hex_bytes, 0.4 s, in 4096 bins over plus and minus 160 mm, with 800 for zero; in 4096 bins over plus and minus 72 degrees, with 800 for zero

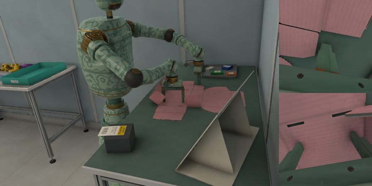R 135 580 1248, 0 100 0, -95 0 31, 100. L 339 578 1486, -1 100 0, 32 0 95, 0. Base. Camera 595, -4 38 92, 99 12 0

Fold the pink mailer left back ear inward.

8008008008008008001797F978182B800800800FF7800800800
